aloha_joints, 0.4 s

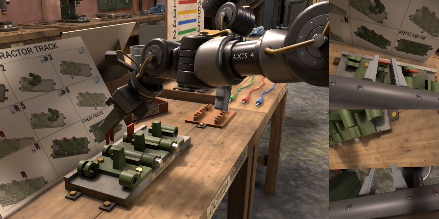R joints 27 44 -67 117 -56 -43 154, 330 -178 119, 14 32 -94, -37 -86 -35, 32. L joints 23 -7 -50 64 8 -47 22, 583 -77 104, 61 -27 -74, -40 -92 0, 25. Torso joints 945. Base. Camera 427 618 380, 5 -94 -33, -100 -5 0
[0.408, -0.118, -0.870, 1.119, 0.148, -0.812, 0.379, 0.23, 0.467, 0.770, -1.169, 2.047, -0.982, -0.751, 2.690, 0.29, 0.945, 0.000, 0.000, 0.000]

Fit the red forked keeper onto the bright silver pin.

[0.408, -0.126, -0.873, 1.072, 0.150, -0.772, 0.382, 0.09, 0.468, 0.769, -1.169, 2.046, -0.982, -0.750, 2.690, 0.29, 0.945, 0.000, 0.000, -0.001]
